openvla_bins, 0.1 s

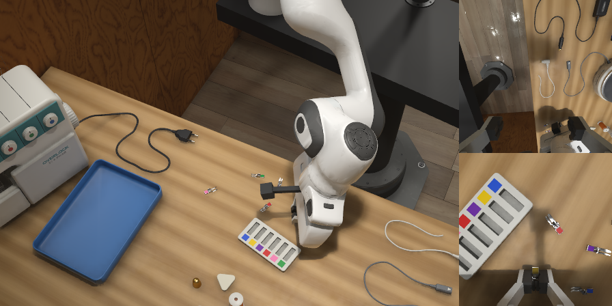R 143 126 1263, -32 53 79, -1 -83 56, 8. L 463 44 1039, 4 57 82, -53 71 -47, 80. Camera 1141, -6 -56 -83

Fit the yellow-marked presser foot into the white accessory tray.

124 127 123 127 122 119 16 128 128 128 128 128 128 255
